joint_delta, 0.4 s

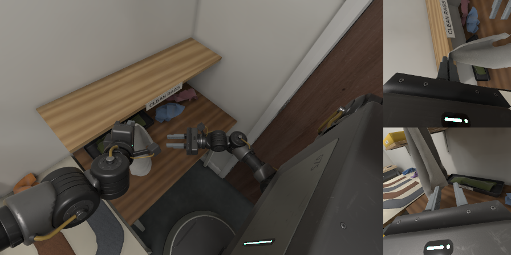R joints -7 -3 14 99 -56 -11 0, 492 -111 187, 73 66 -14, 67 -74 1, 31. L joints 91 32 -120 126 5 -48 -1, 533 23 391, 64 -64 -42, -24 36 -90, 2. Torso joints 910. Camera 224 172 868, 30 -49 -82, -73 -67 13

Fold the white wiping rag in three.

R468475491520523479476502 L500500500500500500501498
